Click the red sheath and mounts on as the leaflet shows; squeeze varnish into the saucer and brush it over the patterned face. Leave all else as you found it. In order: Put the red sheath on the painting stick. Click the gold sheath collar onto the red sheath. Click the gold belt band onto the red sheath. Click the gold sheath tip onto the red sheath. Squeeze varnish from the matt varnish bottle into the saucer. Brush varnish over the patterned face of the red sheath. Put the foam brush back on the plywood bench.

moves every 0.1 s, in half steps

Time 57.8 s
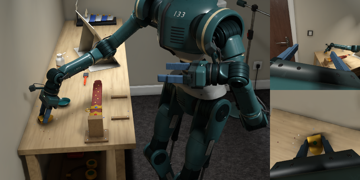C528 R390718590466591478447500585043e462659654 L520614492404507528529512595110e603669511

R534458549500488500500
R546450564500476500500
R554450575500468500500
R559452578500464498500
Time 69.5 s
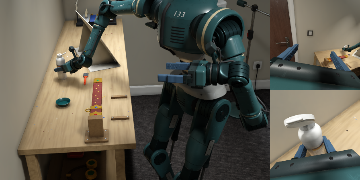C528 R387707705421539547551500586050e465622701 L520614492404507528529512595110e603669511

R500500502500500500497
hold
R500498500500500500497
R502488488498500502500
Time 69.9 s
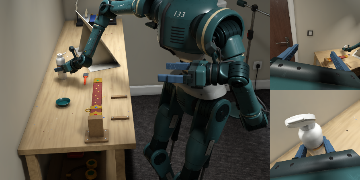C528 R387707705421539547551500586048e465622701 L520614492404507528529512595110e603669511

R502474473495500505500
R502466463485498508496
R502468457476496514508
R501472455470496517500
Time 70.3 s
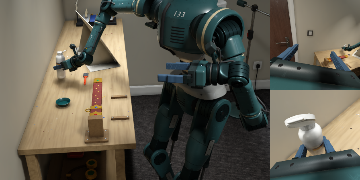C528 R388701698418539542550512586048e467619703 L520614492404507528529512595110e603669511

R501476455468498517500
R501478455466498517500
R503482453466496515500
R503482455466496513500
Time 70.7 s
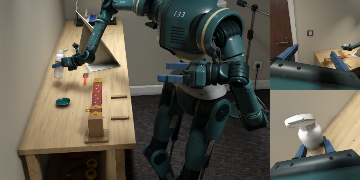C528 R388696688412538530545540580048e469617705 L520614492404507528529512595110e603669511

R503482455465496511500
R503484453465496511500
R503486453465496509500
R503486453465496507500
